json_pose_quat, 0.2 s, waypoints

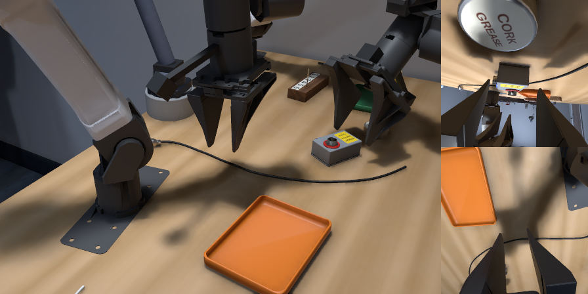R 197 -241 100, 9 2 -100, -98 16 -8, 36. L 361 -39 40, -43 -58 -69, 76 -65 7, 70. Camera 374 -735 409, -29 80 -52, 94 34 0
{"right": {"position": [0.197, -0.241, 0.100], "rotation": [0.042, -0.648, 0.760, -0.020], "gripper": 0.036}, "left": {"position": [0.361, -0.039, 0.040], "rotation": [0.191, 0.841, 0.374, -0.341], "gripper": 0.070}}

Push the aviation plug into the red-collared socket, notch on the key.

{"right": {"position": [0.163, -0.209, 0.090], "rotation": [-0.038, -0.572, 0.819, 0.008]}, "left": {"position": [0.361, -0.037, 0.034], "rotation": [0.206, 0.825, 0.367, -0.378]}}
